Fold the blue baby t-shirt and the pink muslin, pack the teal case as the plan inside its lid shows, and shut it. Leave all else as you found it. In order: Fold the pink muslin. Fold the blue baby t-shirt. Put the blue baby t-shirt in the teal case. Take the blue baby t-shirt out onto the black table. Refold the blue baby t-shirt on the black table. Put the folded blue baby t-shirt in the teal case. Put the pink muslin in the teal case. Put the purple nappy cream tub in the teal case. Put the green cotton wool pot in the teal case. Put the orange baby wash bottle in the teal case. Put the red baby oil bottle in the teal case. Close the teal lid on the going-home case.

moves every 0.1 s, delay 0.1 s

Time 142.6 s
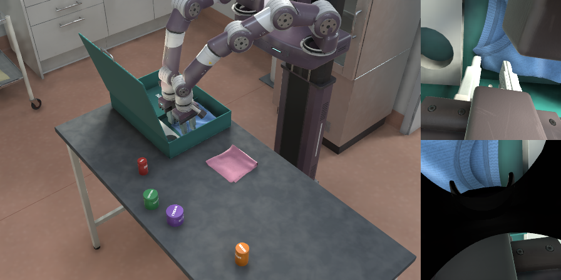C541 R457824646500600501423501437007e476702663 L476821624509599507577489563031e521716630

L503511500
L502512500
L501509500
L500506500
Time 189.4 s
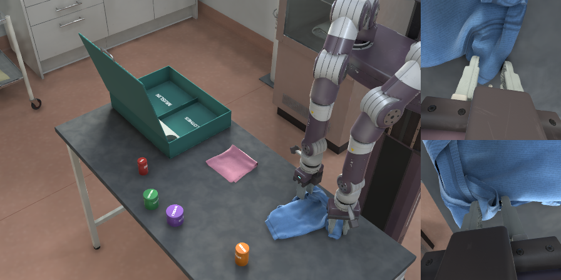C541 R579821542500600500423500437032e583694550 L603827508500600500600500491035e611700511

R500500500500500500503
hold
hold
R500499501500500500497
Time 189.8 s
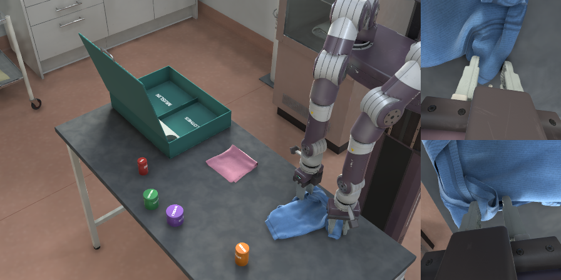C541 R579821542500600500423500437035e583694550 L603827508500600500600500491035e611700511

hold
hold
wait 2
R501499500500500500496 L502503501500500500495
hold
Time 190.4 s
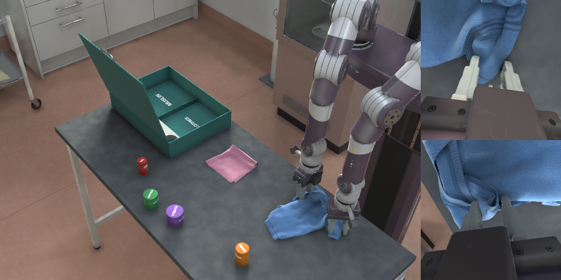C541 R579821542500600500423500437028e583694550 L603827508500600500600500491035e611700511

hold
hold
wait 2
R500499501500500500494 L503503501499501499493
hold
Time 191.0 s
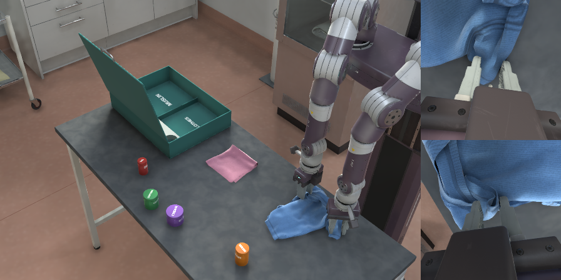C541 R579821542500600500423500437028e583694550 L602827508499600500600501491030e612700511

L503503501500500499500
R501500500
R501500500500500500495 L504503500500500499494
R501499500
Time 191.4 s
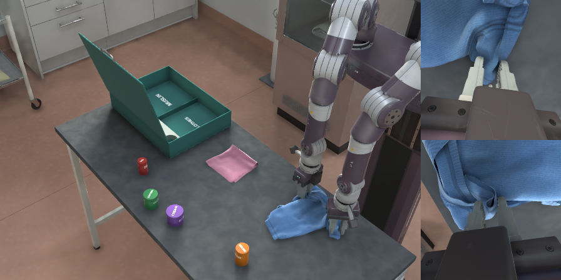C541 R579821542500600500423500437017e583694550 L602827508499600500600501490018e611700511

hold
L504503501
R501499500500500500494 L504503501500500499494
hold
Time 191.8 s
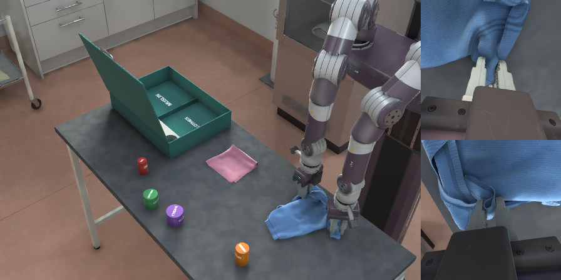C541 R579821542500600500423500437011e583694550 L602827508499600500600501490013e611700511

hold
hold
R500500501500500500497 L504503501499500499495
R500500501500500500504
L504503501500500499500
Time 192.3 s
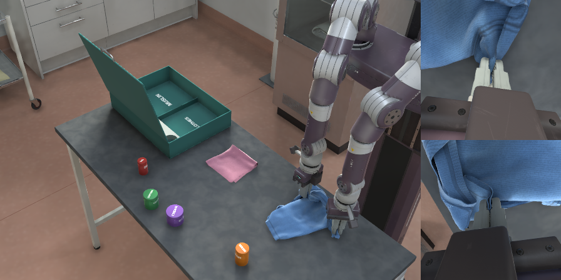C541 R579821542500600500423500437005e583694550 L602827508499600500600501490008e611700511

R501499500
R501499500500500500495
hold
hold
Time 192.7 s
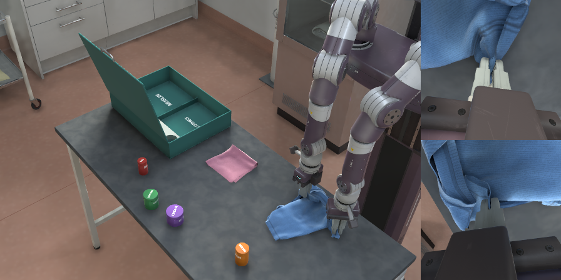C541 R579821542500600500423500437002e583694550 L602827508499600500600501490008e611700511

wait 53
R501500499
hold
hold
hold
hold
hold
hold
hold
R501499501
hold
hold
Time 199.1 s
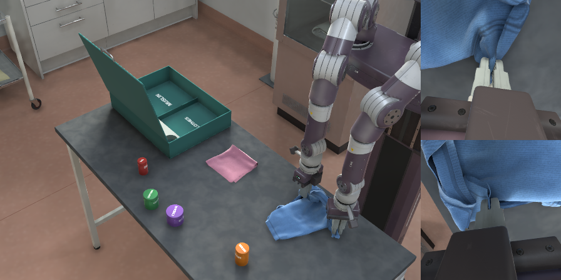C541 R579821541500600500423500437002e583694549 L602827508499600500600501490008e611700511

hold
hold
R499494501e500496506 L504499500500498499500
R496488502501500499500e497490508 L503493499501495498500
R493481503501500498500 L501486497501492498500
